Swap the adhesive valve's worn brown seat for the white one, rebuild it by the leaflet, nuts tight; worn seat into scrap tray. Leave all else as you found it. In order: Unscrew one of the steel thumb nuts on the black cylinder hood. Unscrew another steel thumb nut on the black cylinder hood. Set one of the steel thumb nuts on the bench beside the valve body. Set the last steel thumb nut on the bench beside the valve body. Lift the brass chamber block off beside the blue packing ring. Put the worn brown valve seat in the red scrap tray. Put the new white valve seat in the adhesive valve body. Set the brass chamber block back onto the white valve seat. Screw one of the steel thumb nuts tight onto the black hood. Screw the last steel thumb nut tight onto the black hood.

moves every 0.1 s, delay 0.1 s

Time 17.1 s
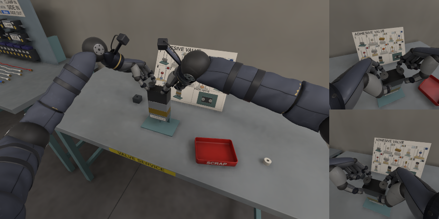C539 R500576378448582524541500591025t514522625i514579626m507544574r490540566l478539560e579546293 L484576384553582477460500408025t515478624i515420626m507457574r490460566l479462559e407579317 E516539

R493499513i502488499 L496499514i501513499
R512499534i501489499 L514498534
R522501528i500498500 L523501527i500501500
R520502508i499502500 L521502508i500497500
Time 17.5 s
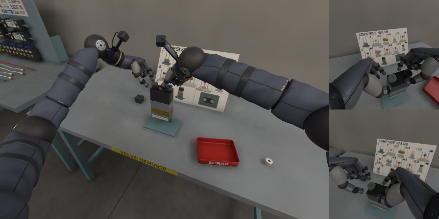C539 R501576386448582523540500592020t515521624i516569625m507544574r490540566l478539560e575546296 L485576393553582477460500408020t515479624i515431625m507457574r490460566l479462559e413577321 E516539

R517499496i499503500 L517499496
R521498497t496504499 L520499495t504495500
R524500503t495505499 L525500501
R523500505t495508499 L524501503t509491500
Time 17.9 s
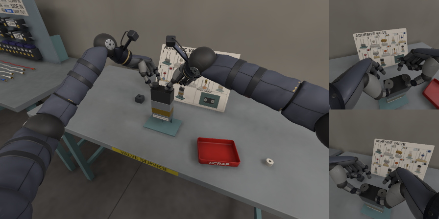C538 R508576386448582523540500592030t518513625i515572625m507544574r490540566l478539560e581547295 L492576393553582477460500409031t508488624i515428625m507457575r490460566l479462559e419576324 E516539

R510501486t495514499 L509502485t510483500
R493501467t498517498 L490502467t506482499
R480500474t501505499 L479501473t501495499
R478498492t502498500 L478497492t498502500
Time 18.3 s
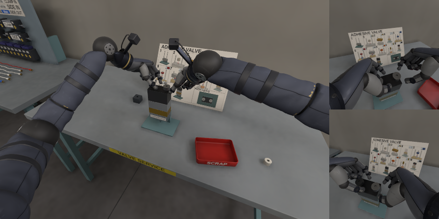C539 R507576377447582523540500592018t513525623i515572625m507544574r490540566l478539560e585546292 L491576384552582477460500408017t519474624i515428625m507457575r490460566l479462559e414579320 E516539

R481500503t502496501 L482499503t497504500
R480501503t501497501 L481501504t497503501i499504500
R476501496 L477501498i499506499
R478500494i502493500 L479500496t499501500i498509499
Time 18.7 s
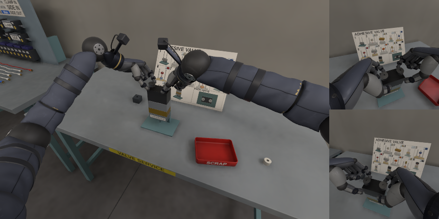C539 R500576378448582524541500591024t515522624i514579625m507544574r490540566l478539560e579545293 L484576384553582477460500408025t515478624i516419626m507457575r490460566l479462559e408579317 E516539

R493499513i502489500 L495499515i500514499
R511499534i501489499 L513498535i501511499
R517501531i500498500 L518500530i500501500
R509502514i499502500 L509502513i500497500
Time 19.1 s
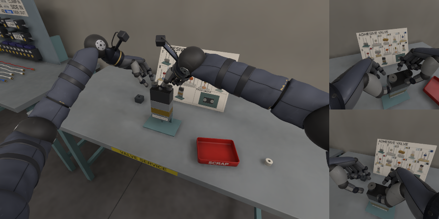C539 R501576387448582523540500592020t515521624i516569625m507544574r490540566l478539560e575546296 L485576393553582477460500409020t515479624i515432625m507457575r490460566l479462559e413577321 E516539

R501499501 L500500501
R498498498 L498498498
Ri500501500
hold
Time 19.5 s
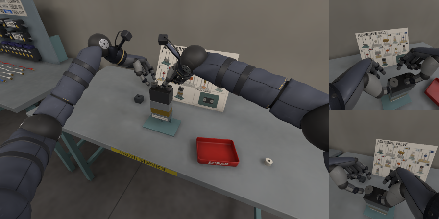C539 R502576388448582523540500592022t515521624i515572625m507544574r490540566l478539560e574546297 L486576394553582477460500408022t515479624i515428625m507457575r490460566l479462559e417576323 E516539

R502501501 L501501501
R501500501 L501500501
hold
hold
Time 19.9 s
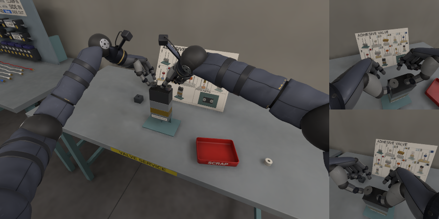C539 R502576388448582523540500592023t516520625i515572625m507544574r490540566l478539560e574546296 L486576395553582477460500408022t514479624i515428625m507457575r490460566l479462559e417576323 E516539

Rt499502500
Lt501499500
R502500499t498503499 L502500499
R508500497 L507500497e499498500
R514500495 L513500494
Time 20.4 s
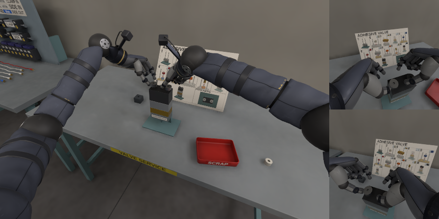C539 R502576388448582523540500592023t516520625i515572625m507544574r490540566l478539560e574546296 L486576395553582477460500408022t514479624i515428625m507457575r490460566l479462559e417576323 E516539

R519500495 L519500494t503498500
R523500498t494504499 L524501497t506499501
R526500504t492506499 L527502501t510497501
R525500503t492510499 L525503499t514492501
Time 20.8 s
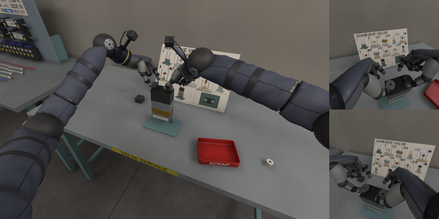C539 R507577386448582523540499592028t520515625i515572625m507544574r490540566l478539560e581547295 L491576394553582477460500408027t505484623i515428625m507457575r490460566l479462559e420576324 E516539

R512501484t493517498 L512503481500500500500t517483501
R495502468t497519498 L494502467t510479499
R479500476t502504500 L480501476t500494499
R476498493t503496501 L476498493500499499500t495502500
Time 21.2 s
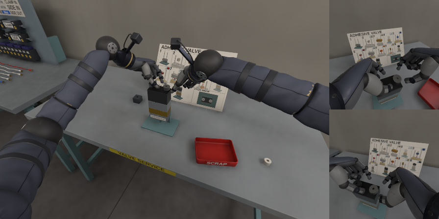C539 R509577379447582523540500592017t511526623i515572625m507544575r490540566l478539560e584546291 L493577385552582477459500409019t521476625i515428625m507457575r490460566l479462559e413579320 E516539

R479500503t503494501 L479499503t494505500
R480502502 L482501504
R479502496i501495500 L480501498i499506500
R481500496i501493499 L482500497i500508500
